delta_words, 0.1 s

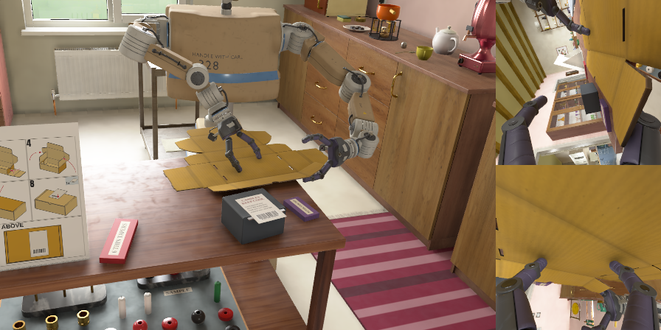R 46 680 1400, 56 76 -34, 53 0 85, 98, tips 0 -58 146, 0 57 146. L 213 627 1327, -85 2 -52, 12 98 -14, 102, tips 0 61 146, 0 -58 147. Base. Camera 1497, 3 44 90, 100 -6 0

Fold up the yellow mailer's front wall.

R left 1 down 11 away 1 tipleft 1 close 1t500500500i500499501 L left 16 up 16 away 14 tipnear 10 cw 7 tipright 13 close 12t500498500i500500500 B500500500
